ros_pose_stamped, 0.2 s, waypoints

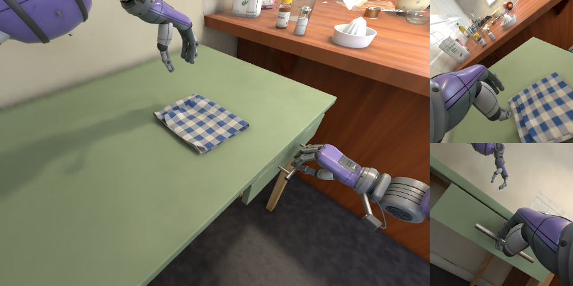R 562 -188 721, 45 55 -71, 45 54 71, 0, tips 15 39 123, 22 52 124, 5 50 125, -12 53 122. L 671 139 947, 3 -2 -100, -79 62 -4, 45, tips 15 -17 124, 21 -77 125, 4 -77 125, -13 -78 122. Base. Head 6 46. Camera 209 9 1149, 69 7 -72, 10 -100 0
right_pose: {position: {x: 0.5618, y: -0.1880, z: 0.7214}, orientation: {x: 0.312, y: 0.869, z: 0.361, w: 0.131}}
right_gripper: {position: 0.0000}
right_thumb: {thumb_x: 0.0154, thumb_y: 0.0388, thumb_z: 0.1228}
right_index: {index_x: 0.0219, index_y: 0.0515, index_z: 0.1245}
right_middle: {middle_x: 0.0048, middle_y: 0.0502, middle_z: 0.1246}
right_ring: {ring_x: -0.0119, ring_y: 0.0530, ring_z: 0.1222}
left_pose: {position: {x: 0.6711, y: 0.1391, z: 0.9469}, orientation: {x: -0.437, y: 0.899, z: -0.017, w: 0.008}}
left_gripper: {position: 0.0452}
left_thumb: {thumb_x: 0.0153, thumb_y: -0.0165, thumb_z: 0.1240}
left_index: {index_x: 0.0214, index_y: -0.0767, index_z: 0.1249}
left_middle: {middle_x: 0.0036, middle_y: -0.0769, middle_z: 0.1251}
left_ring: {ring_x: -0.0127, ring_y: -0.0776, ring_z: 0.1217}
base: {forward: 0.0000, left: 0.0000, turn_left: 0.000}
head: {pan: 0.100, tilt: 0.800}

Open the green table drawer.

right_pose: {position: {x: 0.5514, y: -0.2009, z: 0.7254}, orientation: {x: 0.314, y: 0.868, z: 0.361, w: 0.132}}
right_thumb: {thumb_x: 0.0194, thumb_y: 0.0667, thumb_z: 0.1088}
right_index: {index_x: 0.0198, index_y: 0.0347, index_z: 0.1158}
right_middle: {middle_x: 0.0049, middle_y: 0.0431, middle_z: 0.1205}
right_ring: {ring_x: -0.0120, ring_y: 0.0470, ring_z: 0.1192}
left_pose: {position: {x: 0.6697, y: 0.1386, z: 0.9479}, orientation: {x: -0.437, y: 0.899, z: -0.017, w: 0.009}}
left_gripper: {position: 0.0456}
left_thumb: {thumb_x: 0.0155, thumb_y: -0.0163, thumb_z: 0.1240}
left_index: {index_x: 0.0214, index_y: -0.0762, index_z: 0.1249}
left_middle: {middle_x: 0.0037, middle_y: -0.0763, middle_z: 0.1250}
left_ring: {ring_x: -0.0126, ring_y: -0.0778, ring_z: 0.1217}
base: {forward: -0.0001, left: -0.0001, turn_left: 0.000}
head: {pan: 0.097, tilt: 0.800}
